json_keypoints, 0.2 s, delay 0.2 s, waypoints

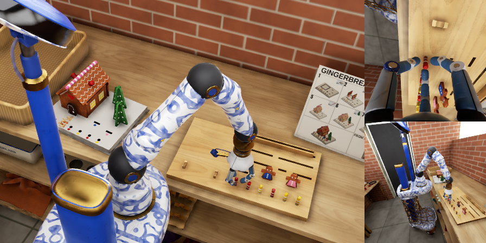R 351 -270 862, 0 1 -100, 94 -34 0, 26, tips 0 -21 147, 18 10 146, -18 10 147. Base. Camera -697 -444 2216, 65 24 -72, 38 -92 3
{"arm": {"points": [350.7, -270.4, 981.8, 329.3, -262.1, 861.8, 372.6, -277.5, 861.8], "thumb": [0.0, -20.9, 146.7], "index": [18.2, 10.4, 146.2], "middle": [-18.5, 10.1, 146.8]}, "base": [0.0, 0.0, 0.000]}

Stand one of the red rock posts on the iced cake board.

{"arm": {"points": [350.0, -271.0, 979.0, 329.6, -262.0, 859.0, 372.4, -277.3, 859.1], "thumb": [0.0, -18.4, 146.7], "index": [16.3, 9.3, 146.2], "middle": [-16.1, 9.1, 146.8]}, "base": [0.0, -0.4, 0.000]}
